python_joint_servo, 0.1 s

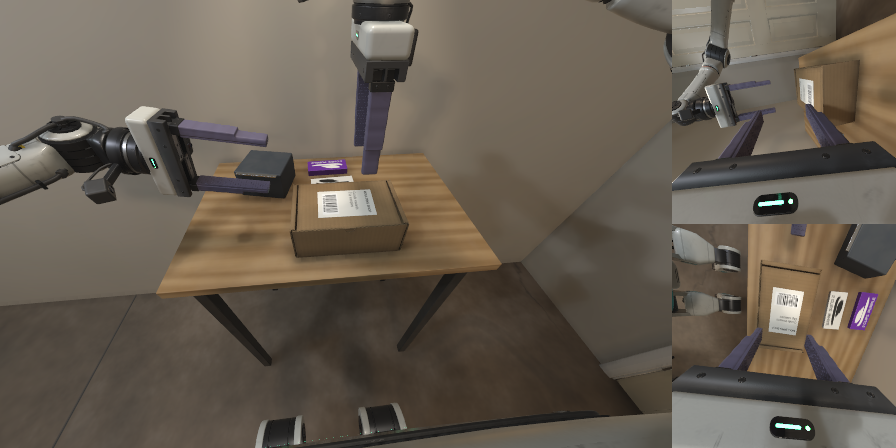R joints 118 19 -93 74 114 -103 -32, 492 -94 195, 0 0 -100, 100 -3 0, 80. L joints 86 56 -88 90 -13 58 5, 495 84 177, -2 -98 -17, 0 17 -98, 80. Torso joints 195. Base. Head -6 47. Camera 150 -8 385, 68 -7 -73, -10 -99 0
right.servo_j([2.055, 0.340, -1.624, 1.288, 1.983, -1.798, -0.561])
right.gripper.move(0.080)
left.servo_j([1.506, 0.980, -1.534, 1.569, -0.232, 1.007, 0.090])
left.gripper.move(0.080)
torso.move(0.195)
base.move(0.000, 0.000, 0.000)
head.move(-0.103, 0.813)

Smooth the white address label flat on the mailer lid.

finish()
